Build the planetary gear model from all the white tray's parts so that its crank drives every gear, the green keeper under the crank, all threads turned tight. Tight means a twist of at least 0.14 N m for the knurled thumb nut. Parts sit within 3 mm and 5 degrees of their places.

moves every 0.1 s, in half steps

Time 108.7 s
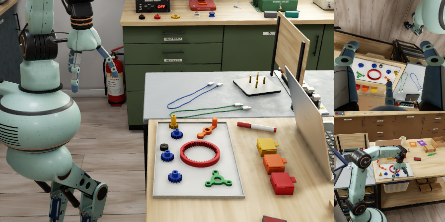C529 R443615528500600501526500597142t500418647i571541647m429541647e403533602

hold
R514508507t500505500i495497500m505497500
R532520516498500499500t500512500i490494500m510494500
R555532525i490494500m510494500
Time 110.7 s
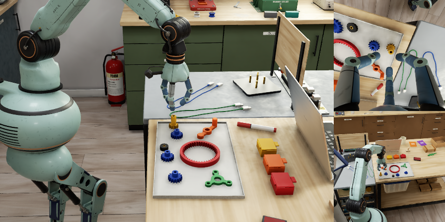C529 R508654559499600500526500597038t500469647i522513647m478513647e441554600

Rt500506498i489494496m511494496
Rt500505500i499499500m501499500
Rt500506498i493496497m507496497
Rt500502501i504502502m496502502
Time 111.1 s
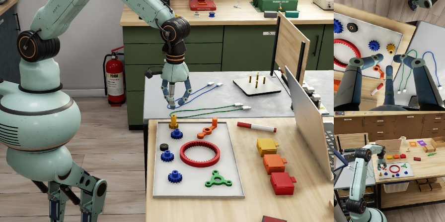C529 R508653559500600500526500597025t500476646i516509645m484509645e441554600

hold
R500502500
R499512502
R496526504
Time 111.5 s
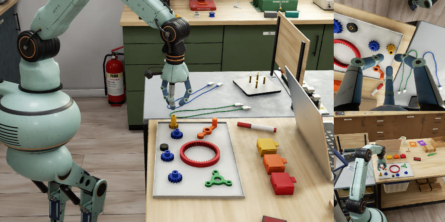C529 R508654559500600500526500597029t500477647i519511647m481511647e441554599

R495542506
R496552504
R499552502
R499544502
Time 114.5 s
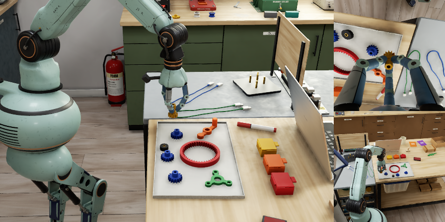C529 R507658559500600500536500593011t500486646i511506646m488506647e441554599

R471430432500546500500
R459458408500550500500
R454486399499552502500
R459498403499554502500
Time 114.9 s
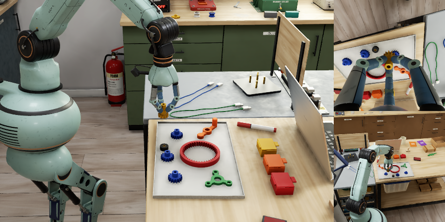C529 R499649541500600500568500574011t500486646i511506646m488506647e436552592

R462500414500554500500
R468502430500550500500
R475500443500548500500
R483500458500542500500
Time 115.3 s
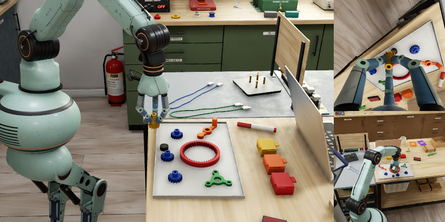C529 R492649525500600500591500542011t500486646i511506646m488506647e434555583

R487500471498534499500
R494500486497520501500
hold
R500500500i487491492m516493491
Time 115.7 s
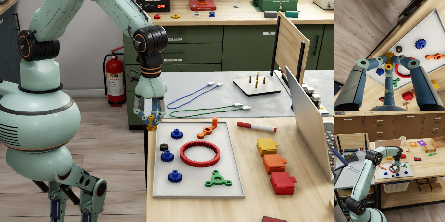C529 R490648521500600500596501527011t500486646i511506646m488506647e434556581

R500500500500500500500
hold
B505501500
B513502500
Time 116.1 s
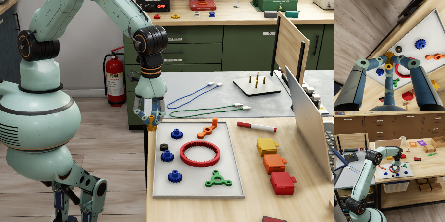C529 R490649521500600500596500526011t500486646i511506646m488506646e434556581

B522503500
B530504500
B538505500
B546506501
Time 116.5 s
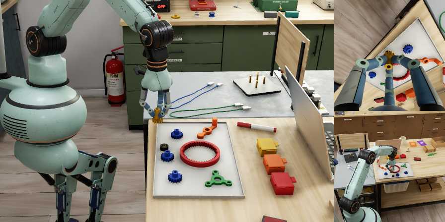C529 R495649535500600500596500527011t500486646i511506646m488506646e438556593

B553507501
B558508500
B562509500
B565509500
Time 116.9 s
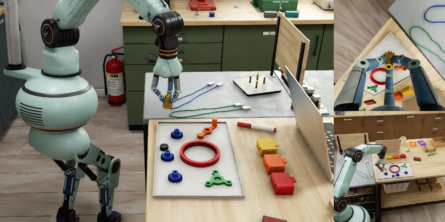C529 R502649557500600500596500527011t500486646i511506646m488506646e446556617

B567509501
B568509501
B568509500
B567509500
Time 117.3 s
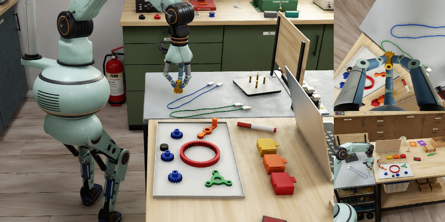C529 R513648589500600500596501527011t500486646i511506646m488506646e456556645

B565509500
B561509501
B556508501
B550507500
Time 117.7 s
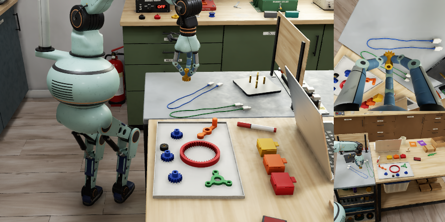C529 R522648615500600499596501527011t500486646i511506646m488506646e465556671

B543506500
B536505500
B527503500
B519502500
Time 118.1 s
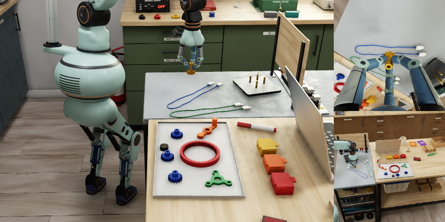C529 R527648628500600499596501527011t500486646i511506646m488506646e470556687

B510501500
B504499500
B507494500
B515488501
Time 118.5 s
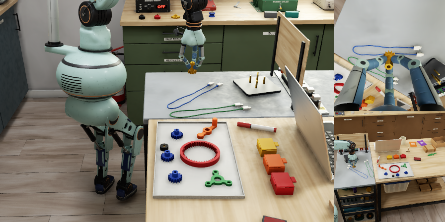C529 R528648630500600500596500527011t500486646i511506646m488506646e472556690

B524482501
R506500505500500500500 B531476501
B536472500
B540468501
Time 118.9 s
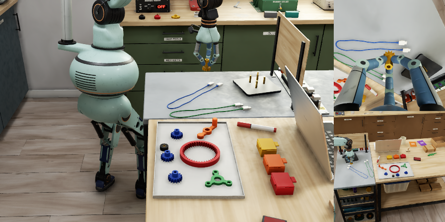C529 R545648638500600500596500527011t500486646i511506646m488506646e486556696

B543466501
B544466501
B543466501
B542467501
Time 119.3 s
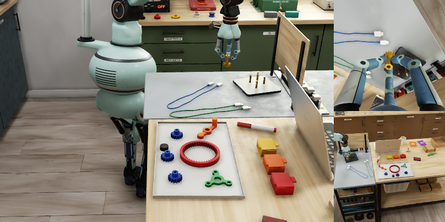C529 R568648649500600500596500528011t500486646i511506646m488506646e508556707

B538470501
B532475500
B526479500
B519485500
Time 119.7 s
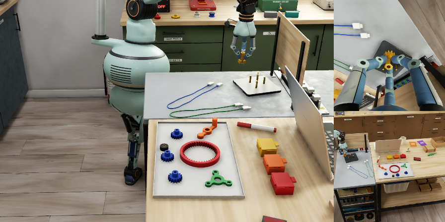C529 R583648657500600500596500528011t500486646i511506646m488506646e525556715

B512491501
hold
hold
hold
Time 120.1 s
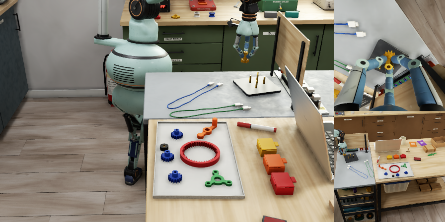C529 R585648658500600500596500528011t500486646i511506646m488506646e529556717

hold
hold
hold
hold
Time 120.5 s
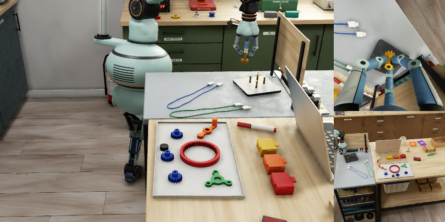C529 R585648658500600500596500528011t500486646i511506646m488506646e528556717

R509500487
R521500472
R530502457
R537502447500502500500
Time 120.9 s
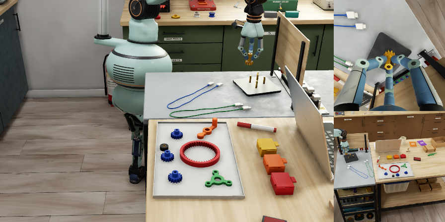C529 R590648651500600500596500528011t500486646i511506646m488506646e531561713

R537500447
R534500454
R526500466
R517502475
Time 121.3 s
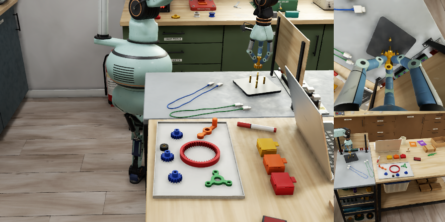C529 R597648643500600500596500527011t500486646i511506646m488506646e536574704

R509502487499502497500
hold
R500498500500500500500
hold
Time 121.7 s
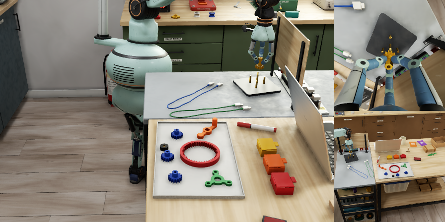C529 R598648641500600500596500526011t500486646i511506646m488506646e537576703

hold
hold
hold
R498516508496500500500
R495530515490500502500
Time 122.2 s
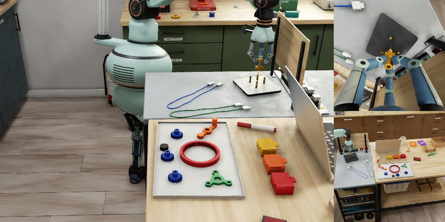C529 R597651642500600498596501526011t500486646i511506646m488506646e537575703

R496524513
R500514504
R501512498498500499500
R501512498
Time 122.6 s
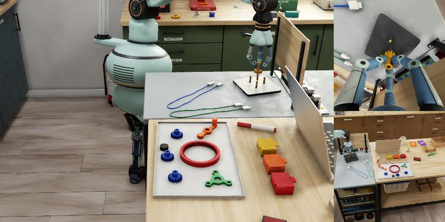C529 R597655643500600495596502526011t500486646i511506646m488506646e537573706

R500516500
R499522502
R500526500
R500530500
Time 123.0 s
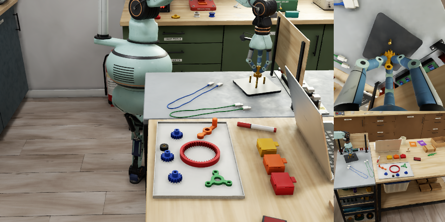C529 R597659643500600495596502526011t500486646i511506646m488506646e538574706

R500532500
R500532500t500512494i487492493m516492491
R500528500
R500524500
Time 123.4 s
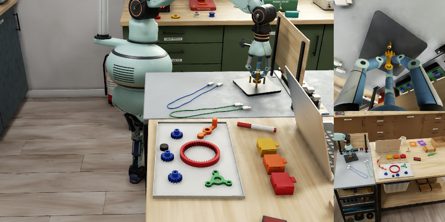C529 R597665643500600495596502526011t500486646i512506647m489506646e539576705

R500518500
R500512500
hold
hold
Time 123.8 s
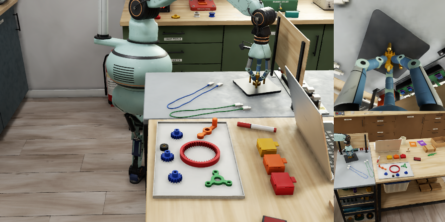C529 R597668643500600495596502526011t500486646i512506647m489506646e539577704

hold
R500502500t500509495i490494494m512494493
Rt500503499i496498498m504498498
Rt500499500i501501500m499501500
Rt500497500i503501500m497502500
Rt500495500i504502500m496502500
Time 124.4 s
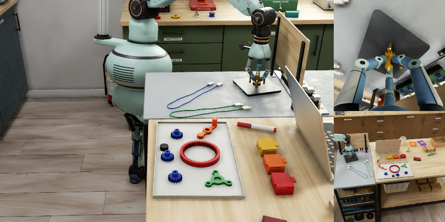C529 R597668643500600495596501526015t500484646i513508647m487507647e539577704

Rt500491500i508505500m492505500
Rt500494500i507504500m494504500
Ri504503500
R500496500502500501500m499501500
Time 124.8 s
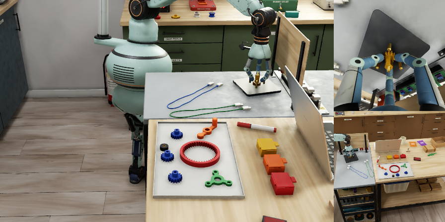C529 R597668643500600495596502526030t500477646i520512647m480512647e539577704

R500480500504500500500
R497462496510500498500
R486448484
R471448468
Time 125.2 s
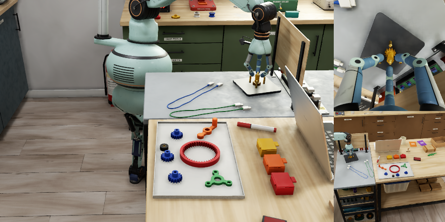C529 R596661642500600500596500526030t500477646i520512647m480512647e537576703

R463468457
R457490452
R464500460
R474500471
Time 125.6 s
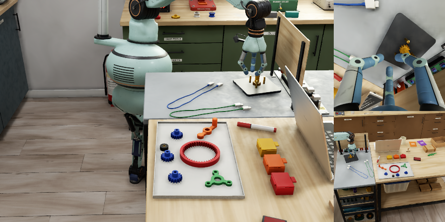C529 R588657632501600500596499526030t500477646i520512647m480512647e533576698

R487500485
R497500496
hold
hold
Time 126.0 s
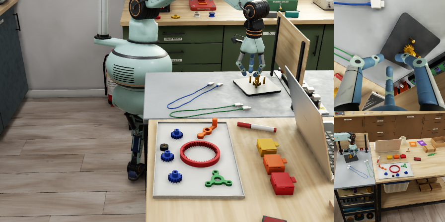C529 R586657631500600500596500526030t500477646i520512647m480512647e532577697

B499501500
B496504500
B489510500
B481516500
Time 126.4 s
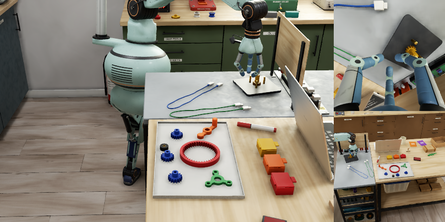C529 R583657629500600500596500526030t500477646i520512647m480512647e529577696

B473523500
B468528499
B464531499
B462533500
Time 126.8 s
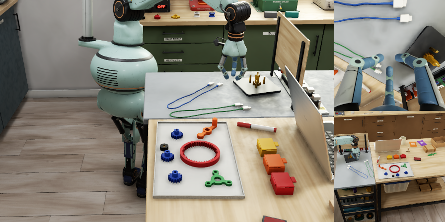C529 R565657621500600500597500526030t500477646i520512647m480512647e513577689

B462534500
B464532500
B466529500
B471525500
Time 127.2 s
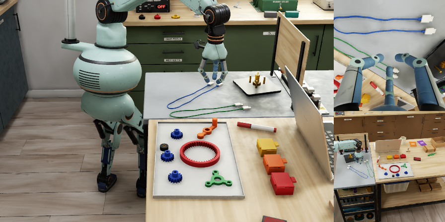C529 R545657613501600500596499526030t500477646i520512647m480512647e494577680

B478519499
B485513499
B493506500
B494502501
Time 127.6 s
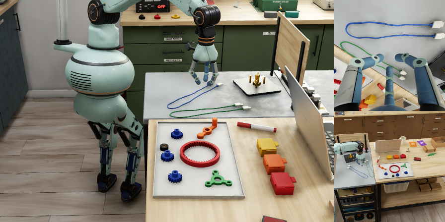C529 R538657610501600500597499526030t500477646i520512647m480512647e485577677

B487500500
B475500500
B462501500
B452502501
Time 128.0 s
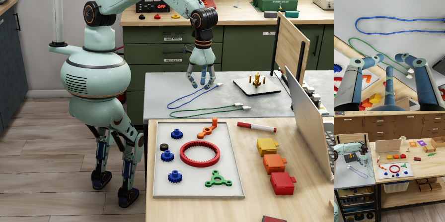C529 R533657599500600500596500526030t500477646i520512647m480512647e481577668

B444502501
B439502501
B436502501
B435502501
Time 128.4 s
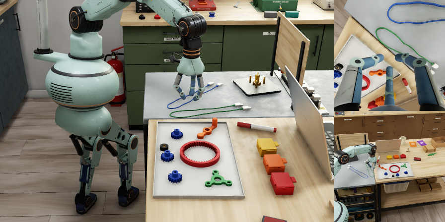C529 R521657576500600500596500527030t500477646i520512647m480512647e469577645

B438502501
B442501501
B449501501
B458501500
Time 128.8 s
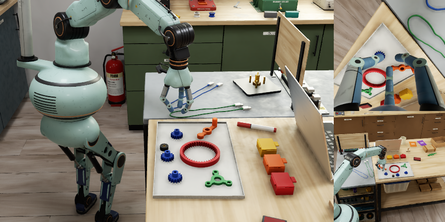C529 R511657556500600500596500527030t500477646i520512647m480512647e457577622

B468501500
B479501500
B491500500
hold
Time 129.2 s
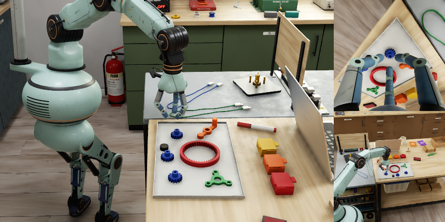C529 R507657547501600500596499527030t500477646i520512647m480512647e452577613

hold
hold
hold
hold
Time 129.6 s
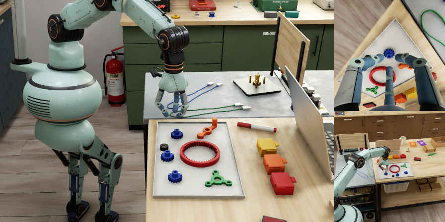C529 R507657548500600500596500527030t500477646i520512647m480512647e453577614

hold
hold
R507504490500504500500
R514514480500510500500
R513534482500512500500
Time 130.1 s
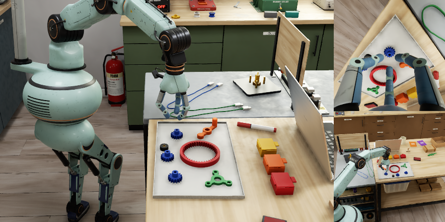C529 R509658545500600500597500523030t500477646i520512647m480512647e454581612

R509550491500512500500
R504552497500508500500
R500548500500504500500
R500536500
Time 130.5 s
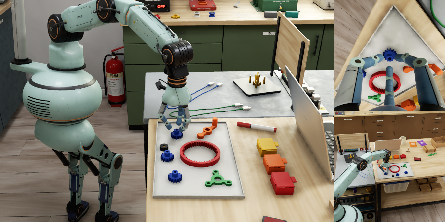C529 R510669544500600500598500517030t500477646i520512647m480512647e455587609

R500524500
R500512500
hold
hold
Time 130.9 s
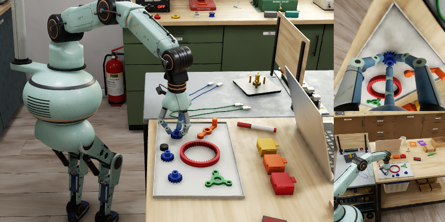C529 R510672544500600500599500517030t500477646i520512647m480512647e456588609

hold
Rt500504500i496497500m504497500
hold
Rt500504500i496497500m504497500
Rt500504500i495497500m505497500
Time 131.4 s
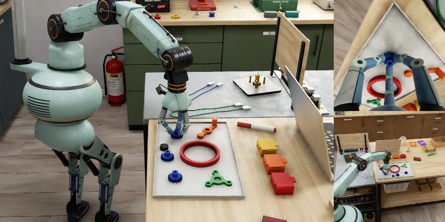C529 R510672544500600500599500517021t500481646i516509647m484509647e456588609

Rt500504500m505497500
Rt500504501i495497500m505497500
Rt500504501i499500500m501500500
Rt500505500
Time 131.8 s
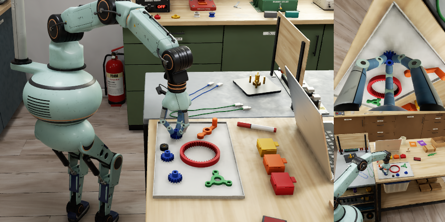C529 R510672544500600500599500517015t500485647i514508647m487507648e456588609

Rt500504497i493496496m507496496
Rt500507496i487492493m514492493
Rt500510494i482489490m518489490
Ri483491490m516491490
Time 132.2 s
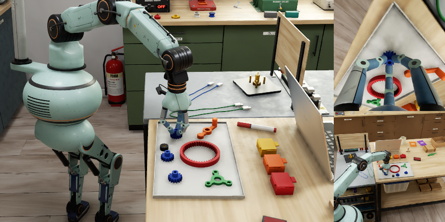C529 R510672544500600500599500517012t500486646i513507647m489505646e456588609

Rm515493491
hold
Ri484492491
hold
hold
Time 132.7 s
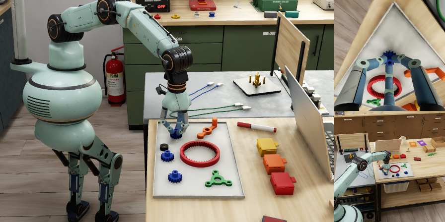C529 R510672544500600500599500517012t500486646i513507647m489506646e456588609

R500484500
R500468500500504500500
R497448501500520500500
R495434506500538500500
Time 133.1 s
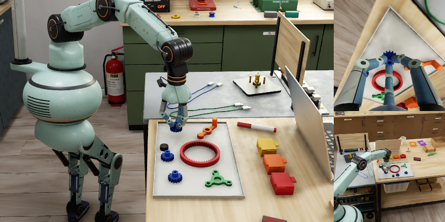C529 R509665544500600500599500511012t500486646i513507647m489506646e455585610

R483434521500552500500
R470446534500558500500
R464466540500562500500
R465486539500562500500
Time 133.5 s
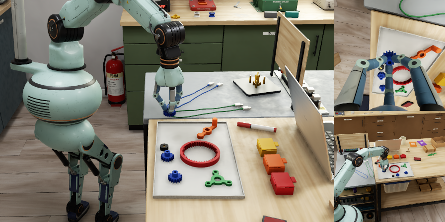C529 R503654552500600499593500463012t500486646i513507647m489506646e451571617

R474496530502554501500t500511494i483492491m515494492
R480500522502546501500
R490500511500526500500
hold
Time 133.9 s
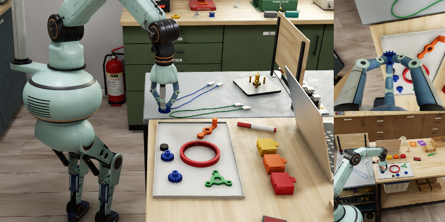C529 R500654555500600500580500440011t500487646i513507647m489506646e448564621

R500500500502502501500
R500500500502500501500
hold
B501500500
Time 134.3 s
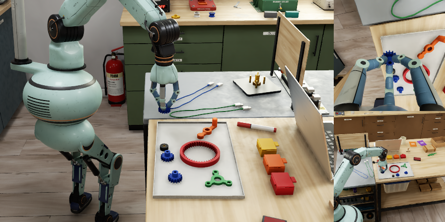C529 R500654555500600500579500439011t500487646i513507647m489506646e448565621

B508501500
B519502500
B533503500
B545504500
